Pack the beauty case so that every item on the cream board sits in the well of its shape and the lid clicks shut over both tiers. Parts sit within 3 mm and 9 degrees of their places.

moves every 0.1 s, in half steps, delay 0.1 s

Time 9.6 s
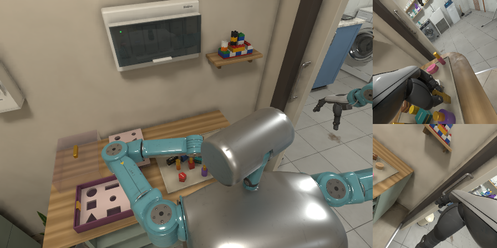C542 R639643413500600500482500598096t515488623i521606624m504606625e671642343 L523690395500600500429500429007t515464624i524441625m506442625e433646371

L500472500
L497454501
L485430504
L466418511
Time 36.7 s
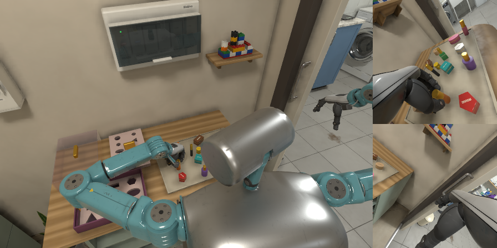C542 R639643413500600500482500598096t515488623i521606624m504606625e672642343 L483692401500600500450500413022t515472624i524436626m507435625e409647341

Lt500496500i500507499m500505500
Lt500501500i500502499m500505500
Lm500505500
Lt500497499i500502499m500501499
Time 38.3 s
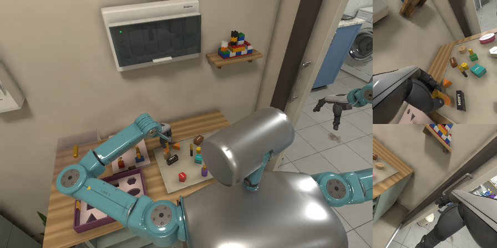C542 R639643413500600500482500598096t515488623i521606624m504606625e672642343 L469672414501600500475500403014t515469624i524441626m506441625e410640342

L431494561501462503500t501491498
L433500562501464503500
L433500562502464501500
L433500562502462501500
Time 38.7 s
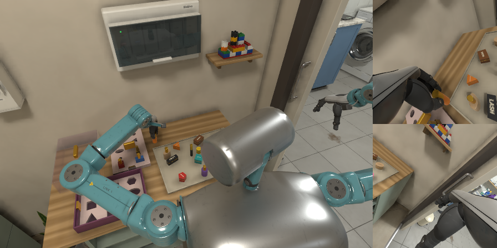C542 R639643413500600500482500598096t515488623i521606624m504606625e672642343 L453670429500600500505500400013t514469624i524441626m506441625e412639347

L431502561502462501500
L432504564500462500500
L432506564499462502500e525492537
L433510562501462503500e527492538
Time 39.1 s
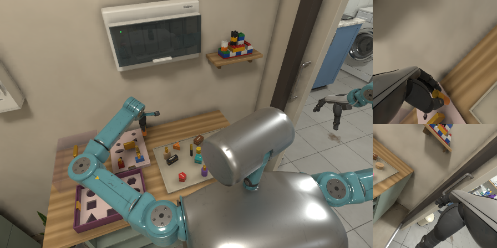C542 R639643413500600500482500598096t515488623i521606624m504606625e672642343 L440671440501600499529499404013t514469624i524441626m506441625e415639352

L433514562501464503500e532498541
L435528563502464501500e537506545
L438546560502466501500
L450558548501472503500
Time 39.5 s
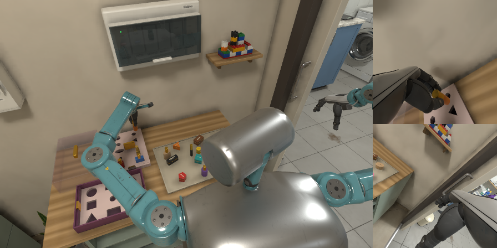C542 R639643412500600500482500598096t515488623i521606624m504606625e671642343 L426675453501600499554499416013t514469624i524441626m506441625e422638361

L469558530501482503500
L485546513
L496526505
L499508502502500501500
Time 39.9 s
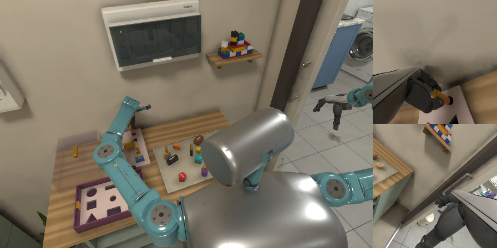C542 R639643413500600500482500598096t515488623i521606624m504606625e671643343 L420686459500600499563499422013t514469624i524441626m506441625e428642367

L500502500502500501500i499507498m500503500
hold
hold
hold
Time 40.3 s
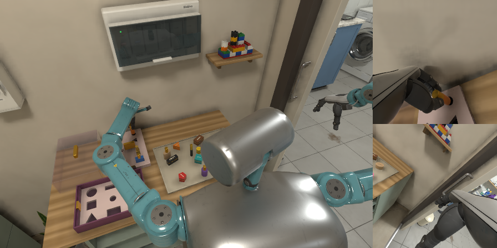C542 R639643413500600500482500598096t515488623i521606624m504606625e671643343 L420686459500600500563500422013t514469624i524441626m506441626e427643367

L503508499506500501500
L503514499510500502500
L501514498508500501500
L500510500
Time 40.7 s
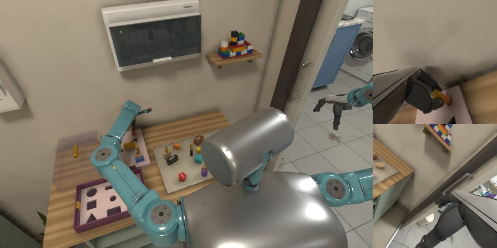C542 R639643413500600500482500598096t515488623i521606624m504606625e671643343 L420688459499600504563504422013t514469624i524441626m506441626e426644365

L502512501
L502518501
L500520500
L500516500
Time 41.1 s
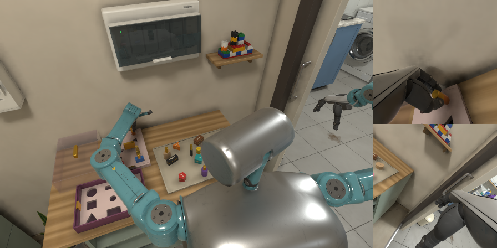C542 R639643413500600500482500598096t515488623i521606624m504606625e671643343 L420691459499600505563505422013t514469624i524441626m506441626e425646365

L500510500
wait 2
Lt501493499i499505498m500502499
Lt500498500i500502500m500501500
Lt500501500i500499500m500499500
Li500499500m500498500
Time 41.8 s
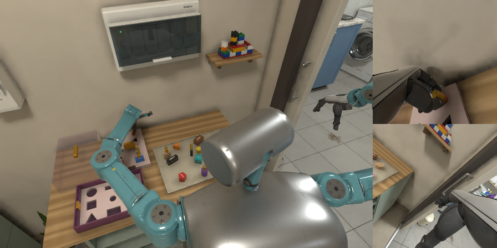C542 R639643413500600500482500598096t515488623i521606624m504606625e671643343 L420693459499600505563505422014t514470625i524441626m506441626e425647365

Lt500502500i500498500m500498500
L500500500t500502500i500497500m500497500
Lt500505500i500493500m500493500
Lt501508500i500490500m500490500
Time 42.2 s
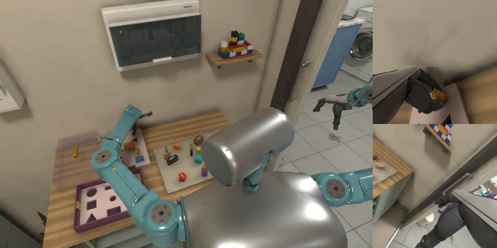C542 R639643413500600500482500598096t515488623i521606624m504606625e671643343 L420693459499600505563504422022t514473624i524436626m506436626e425647365

Lt501505500
hold
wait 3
L501500498
L501496498
